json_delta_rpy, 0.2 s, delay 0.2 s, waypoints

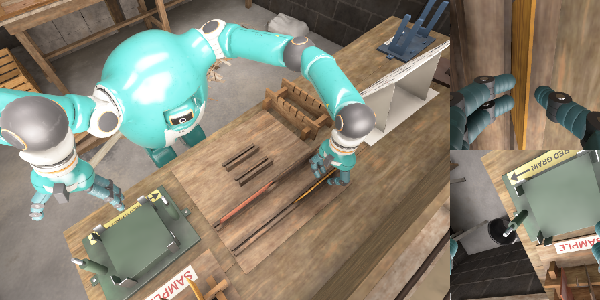R 349 -399 288, -11 -25 -96, 46 84 -28, 126, tips 0 -75 146, 12 74 147, -12 74 147. L 648 102 109, 1 0 -100, 99 -15 1, 18, tips 0 18 145, 12 -17 147, -12 -18 147. Base. Camera 714 -305 742, -44 36 -82, 71 70 -7

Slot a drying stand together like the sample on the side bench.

{"right": {"position": {"x": -0.6, "y": 0.8, "z": 0.3}, "rotation": {"roll": 0.5, "pitch": 0.1, "yaw": 0.7}}, "left": {"position": {"x": 0.0, "y": 0.0, "z": -12.0}, "rotation": {"roll": 0.0, "pitch": 0.0, "yaw": -0.1}, "grip": 0.02, "thumb": {"thumb_x": 0.0, "thumb_y": -8.2, "thumb_z": 0.0}, "index": {"index_x": 0.0, "index_y": 8.0, "index_z": 0.0}, "middle": {"middle_x": 0.0, "middle_y": 8.0, "middle_z": 0.1}}, "base": {"forward": 0.1, "left": -0.6, "turn_left": 0.0}}
